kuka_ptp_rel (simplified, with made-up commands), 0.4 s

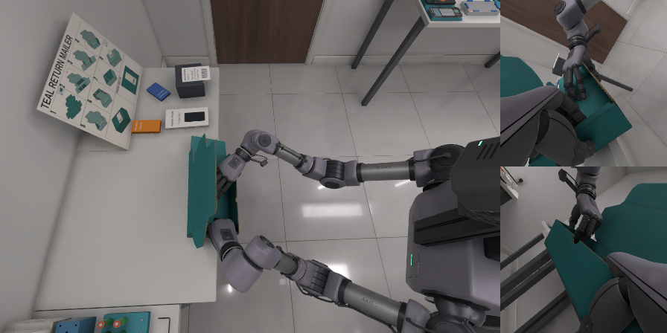R joints 47 -5 71 63 -76 -72, 694 -19 786, 38 54 -75, 9 78 61, 96, tips 16 -8 124, 26 106 124, 5 106 125, -16 106 121, -39 101 104. L joints 45 -8 100 21 -102 -61, 643 147 846, 46 10 -88, -36 93 -8, 9, tips 15 -35 123, 21 -58 124, 5 -58 124, -12 -43 54, -28 -40 51. Torso joints 199. Base. Camera 528 241 1667, 9 -39 -91, -95 -30 3

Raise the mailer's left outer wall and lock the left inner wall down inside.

R: PTP_REL {A1 7.02, A2 -1.24, A3 -7.74, A4 -7.78, A5 -8.13, A6 13.66}
R: GRIP(83.0)
R: SET_middle({middle_x 0.0, middle_y 1.0, middle_z 0.2})
L: PTP_REL {A1 9.24, A2 5.03, A3 -16.18, A4 11.21, A5 -4.66, A6 10.19}
L: GRIP(17.3)
L: SET_thumb({thumb_x -0.4, thumb_y 5.2, thumb_z 0.1})
L: SET_index({index_x 0.2, index_y -5.0, index_z -0.1})
L: SET_middle({middle_x 0.0, middle_y -4.4, middle_z -0.1})
L: SET_ring({ring_x 0.0, ring_y 0.3, ring_z 1.4})
